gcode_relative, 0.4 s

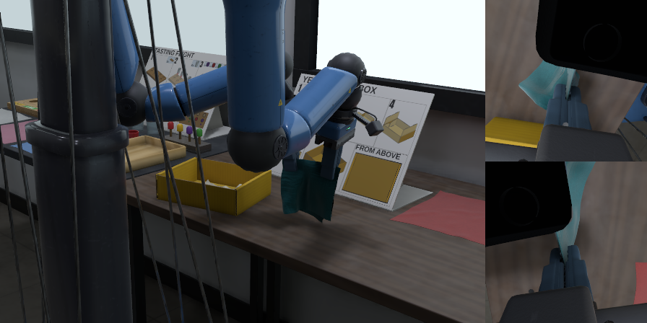R 402 -142 137, 5 17 -98, 98 19 8, 6. L 384 -54 137, 12 -14 -98, -98 -18 -9, 3. Base. Camera -687 -894 553, 70 65 -29, 68 -73 1

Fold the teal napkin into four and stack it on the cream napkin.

T1 G91 G1 X-3.0 Y34.4 Z44.1 A1.2 B-5.6 C0.6 S6.0
T2 G91 G1 X-4.1 Y34.9 Z43.2 A1.1 B-5.5 C0.4 S4.5
